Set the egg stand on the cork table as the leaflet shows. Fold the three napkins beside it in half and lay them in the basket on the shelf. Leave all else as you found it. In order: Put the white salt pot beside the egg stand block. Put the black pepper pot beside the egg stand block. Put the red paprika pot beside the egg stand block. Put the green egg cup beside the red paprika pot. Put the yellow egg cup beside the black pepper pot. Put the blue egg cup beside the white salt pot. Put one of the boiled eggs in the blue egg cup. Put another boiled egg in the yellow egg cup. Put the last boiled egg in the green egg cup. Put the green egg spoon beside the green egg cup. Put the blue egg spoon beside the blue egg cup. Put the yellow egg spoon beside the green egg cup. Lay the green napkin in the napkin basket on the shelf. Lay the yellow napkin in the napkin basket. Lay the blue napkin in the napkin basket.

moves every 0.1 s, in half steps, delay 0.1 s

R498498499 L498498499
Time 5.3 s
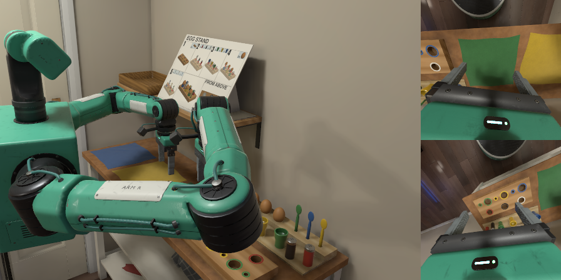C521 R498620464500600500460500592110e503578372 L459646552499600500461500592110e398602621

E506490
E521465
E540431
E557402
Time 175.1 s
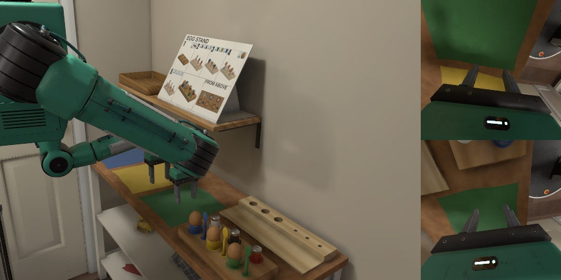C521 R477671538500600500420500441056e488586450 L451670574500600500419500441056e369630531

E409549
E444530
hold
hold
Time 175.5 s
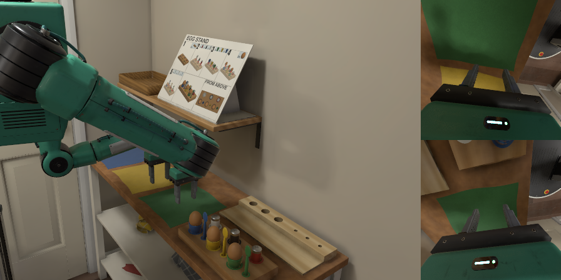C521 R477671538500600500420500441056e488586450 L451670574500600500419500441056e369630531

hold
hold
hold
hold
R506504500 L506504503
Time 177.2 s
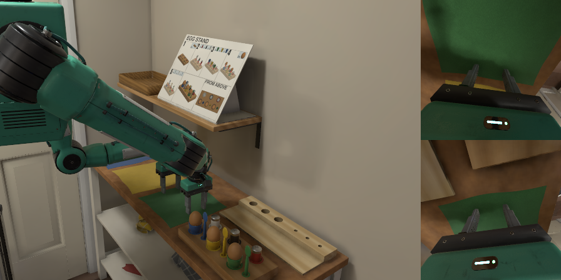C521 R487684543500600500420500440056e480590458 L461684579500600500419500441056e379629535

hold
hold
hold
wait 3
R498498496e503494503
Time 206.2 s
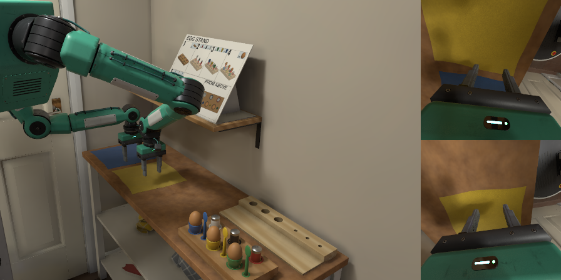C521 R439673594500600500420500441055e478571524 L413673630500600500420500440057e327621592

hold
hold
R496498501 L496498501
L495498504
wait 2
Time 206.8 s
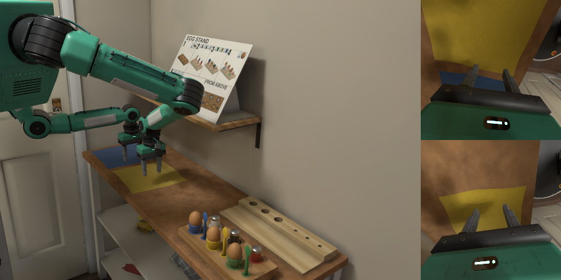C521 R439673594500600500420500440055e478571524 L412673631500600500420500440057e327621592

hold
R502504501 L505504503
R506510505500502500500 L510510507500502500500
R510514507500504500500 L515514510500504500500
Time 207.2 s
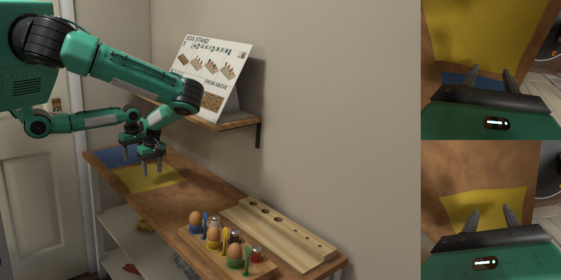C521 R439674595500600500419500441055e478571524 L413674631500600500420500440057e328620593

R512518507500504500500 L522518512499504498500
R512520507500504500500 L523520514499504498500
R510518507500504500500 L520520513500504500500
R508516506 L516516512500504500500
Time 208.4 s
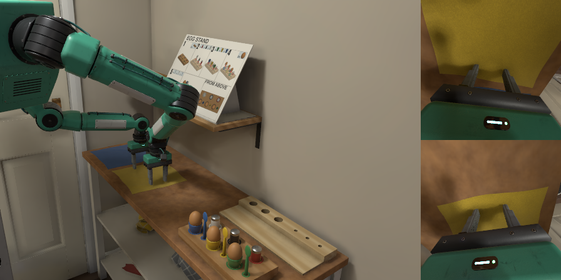C521 R444685598500600500417500444055e474576527 L421685636500600500417500444057e338614597

hold
hold
hold
R498502499 L498500501
R498504499 L498504501
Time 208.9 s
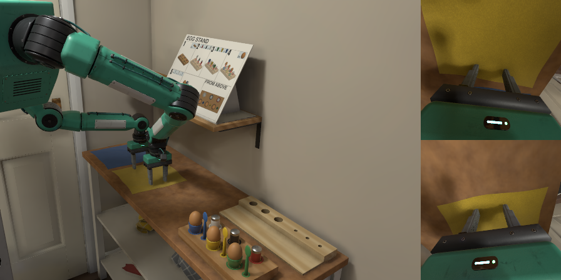C521 R444685598500600500417500444055e474576527 L421685636500600500417500444057e337614597

R498504501 L498504499
R498504501 L498504499
R498504499 L498504499
R498504499 L498504499
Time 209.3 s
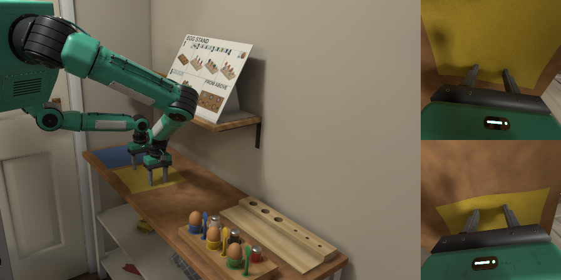C521 R444687598500600500417500444055e474577527 L421686636500600500417500444056e338614598

L498506499
L498506499500502500500
hold
hold
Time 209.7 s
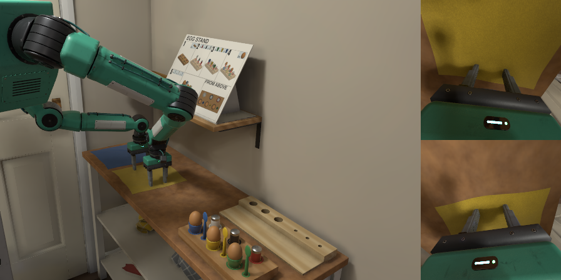C521 R444687598500600500417500444055e473577528 L421686636500600500417500445057e338614598

hold
R498502499499500498494 L496504499500500500493
R498502499500500500490 L496502499500500500490
R500502500 L496502501500500500490
R500504500500500500497 L498502501
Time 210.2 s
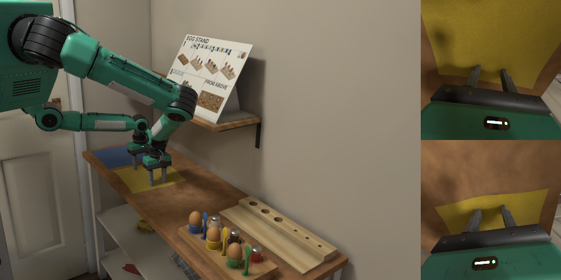C521 R444687597500600500417500444046e473577528 L421686636500600500417500445047e338614597

hold
R499504498500500500493 L498502499500500500494
hold
R498504499500500500492 L496502499500500500492
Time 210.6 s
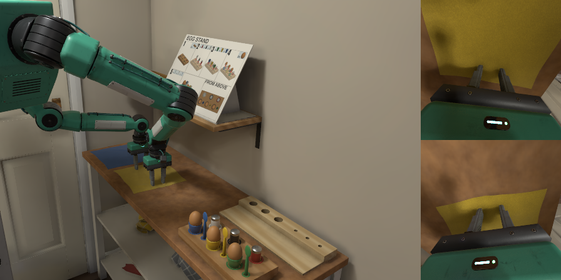C521 R444687598500600500417500444038e473577528 L421686636500600500417500445038e338614597

hold
hold
R498504499500500500493 L496502501500500500494
hold
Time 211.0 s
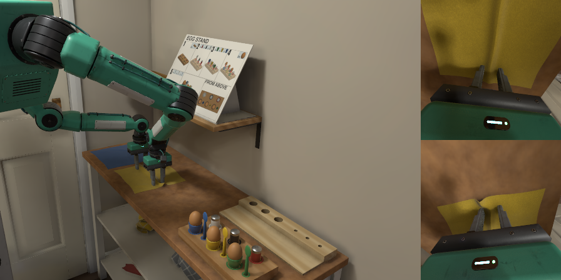C521 R444687598500600500417500444031e473577528 L421686636500600500417500445030e338614597

R498504499500500500492 L498502501500500500493
hold
hold
R498504499500500500493 L496502499500500500493
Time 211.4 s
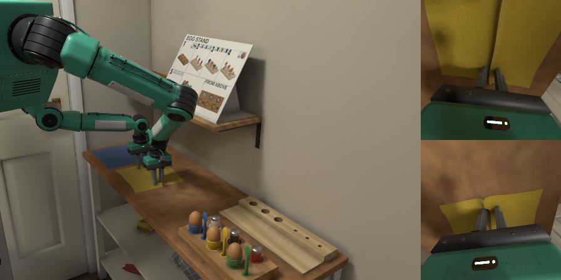C521 R444687598500600500417500444019e473577528 L421686636500600500417500445019e338614598

hold
hold
R499504498500500500495 L496502499500500500496
hold
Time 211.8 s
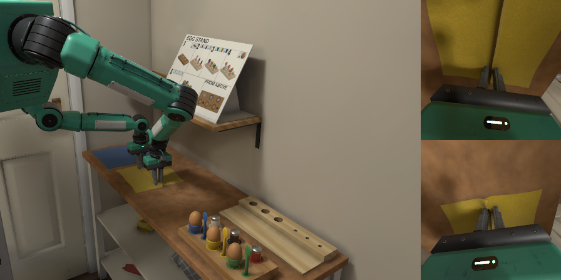C521 R444687598500600500417500444013e473577528 L421686636500600500417500445012e338614597

hold
L496502501500500500495
hold
hold
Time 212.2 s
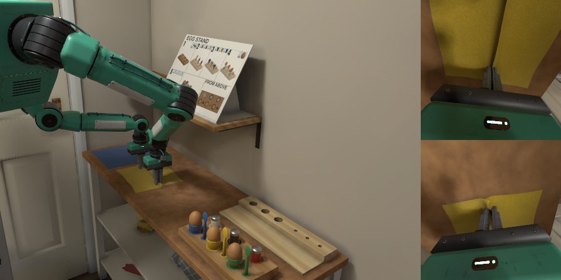C521 R444687598500600500417500444007e473577528 L421686636500600500417501445002e338614597

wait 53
R497494497501500498500 L496494499500498500500
R497482497 L493484498
R495474497503500497495 L493476498501498498500
R495470497503500497500 L493472496503498497500
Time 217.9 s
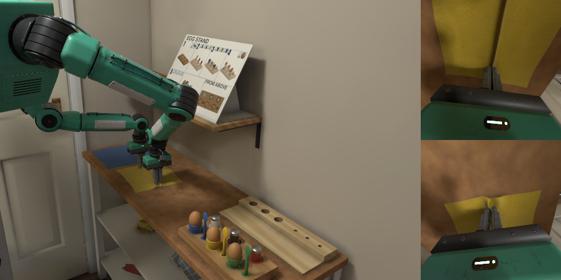C521 R444686597501600500417501444006e474577527 L421685636501600500417500444002e337615597

R493470498503500495500 L493472496
R493470498503500495500 L493472496503500497500
R493466498505498494500 L491468496505498494500
R491462498504498493500e510478499 L486462496504498493500e474512497
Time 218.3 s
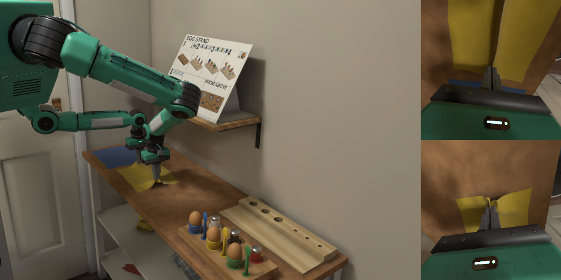C521 R443679597504600503417505444002e476574525 L420679635503600502418504444002e333617595

R489458499505498490500e509478504 L486458496506498492500
R487456500505498490500 L484460496506498492500
R487456498506498492500 L486458496505498490500
R489458497506498492500 L486458496505498490500
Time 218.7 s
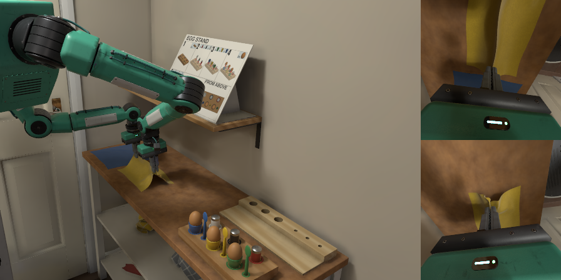C521 R442671597510599507419512443002e479569524 L417671634509599507419511443002e327621593

R489458497506498492500 L486456496506498492500
R489456499505498490500 L486458496506498492500
R489456497504498491500 L486458496506498492500
R489460497504498493500 L486460496506498492500
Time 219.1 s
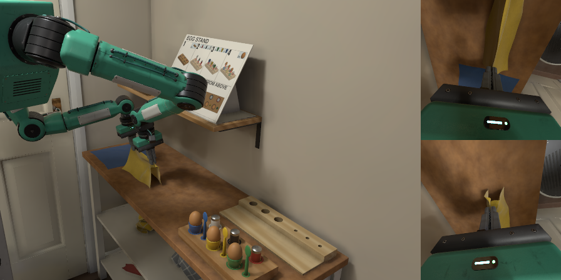C521 R440661596516598512421520443002e481566522 L415661633516598511421519442002e322623591

R489468499504498493500 L489466497505498494500
R491476498503500495500e502490506 L491476498503500495500
R496486499501500498500e502490506 L494488500501500498500
L496496499
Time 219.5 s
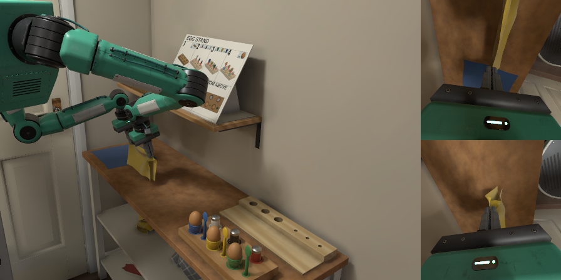C521 R438654596521597515422526443002e482563522 L413654633520597515423525442002e319624589

hold
hold
hold
hold
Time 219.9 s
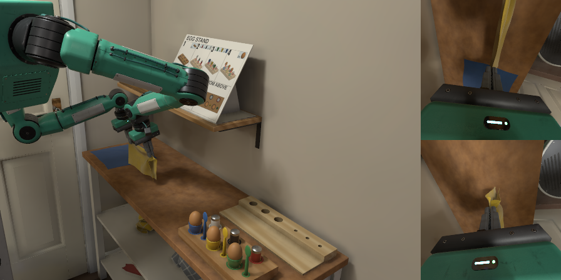C521 R438654596521597515422526443002e482563523 L413654633520597515423525442002e319624589

hold
hold
hold
hold
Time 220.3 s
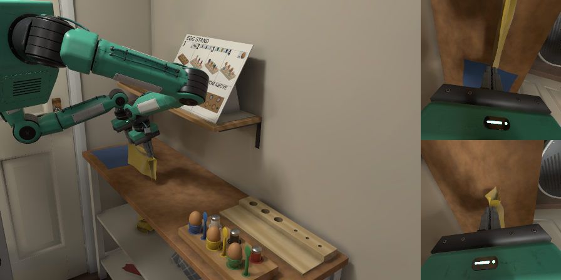C521 R438654596521597515422526443002e482563523 L413654633520597515423525442002e319624589

hold
hold
hold
hold
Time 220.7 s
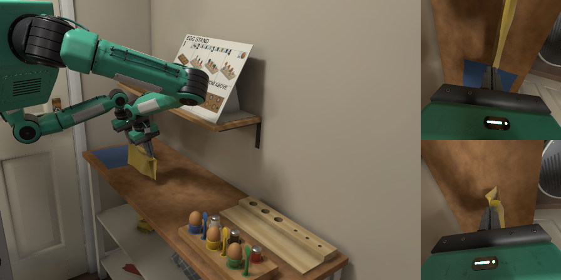C521 R438654596521597515422526443002e482563523 L413654633520597515423525442002e319624589

R493488504501500498500 L495488504501500498500
R490476509503500495500 L492476509503500495500e493500512
R486462515505500494500 L487462512505500494500
R482452518506500492500 L482452518506500492500
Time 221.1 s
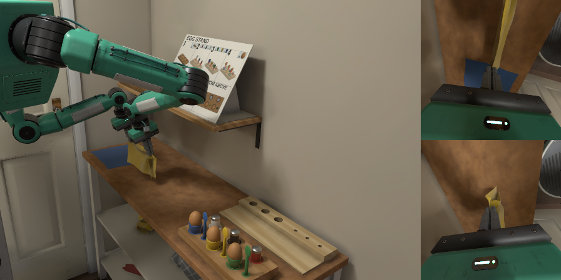C521 R438652597523596516423528443002e482562524 L412651634522596516423527442002e318625590

R479440521507500490500 L480440523507500490500
R478430525509500487500 L478432525509500489500
R477426528509500487500e494474537 L476428526511500486500
R475426528509500487500e493470542 L475426528511500486500
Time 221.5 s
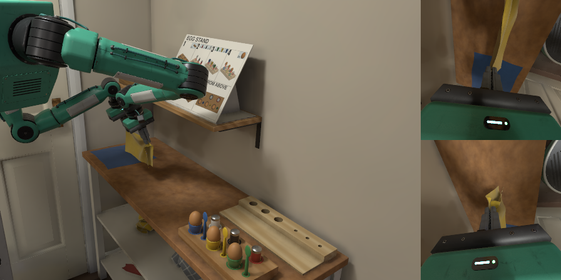C521 R434639602529593522425537445002e481559528 L408639638529593521425536444002e315625592

R475426528509500487500e491472542 L475424528509500487500e489496526
R475426528509500487500e489474541 L477424528509500487500e491494528
R475424528511500486500e488472543 L477426528511500488500e493494525
R474424526511500486500 L476426526511500488500e497494526
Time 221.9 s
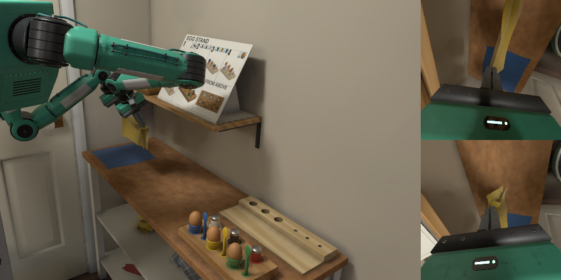C521 R429623608538588528429547447002e479552537 L403623644538588528429547447002e311625596

R475424528509500487500 L475424528511500486500e498492528
R474426531509500487500 L475426530509500487500e498490528
R472426533509500487500 L472426533509500487500e499488532
R471428536509500487500 L471428536509500489500
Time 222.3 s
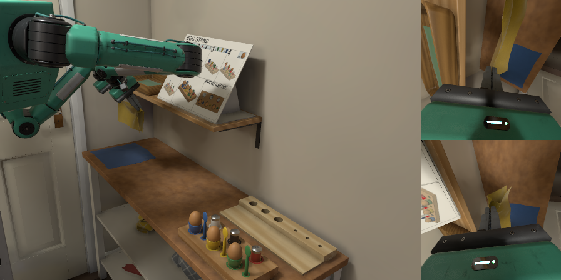C521 R424606615546582535434558451002e476545547 L398607651546582534434557451002e310623602

R469428543507500490500 L469428543507500490500
R467430545508500491500 L467428545507500490500
R466430547508500491500e463458551 L466430547508500491500
R465430550507500490500e457428554 L465430550508500491500e502486529
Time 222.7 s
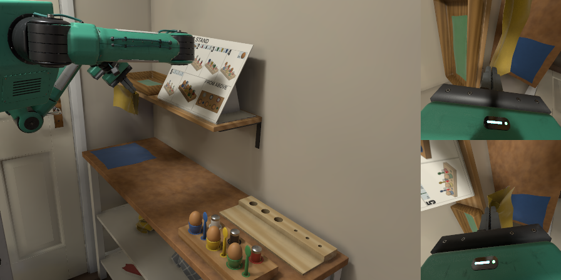C521 R417591624552576539439566455002e469538558 L392591660553576539439565455002e310620609

R463432551505500490500e454422551 L465432552506500492500e499476548
R467432551506500492500e452416543 L469432551506498492500e498472559
R481434556507500494500e462430528 L481434558506498492500
R499434561e473454516 L499436561
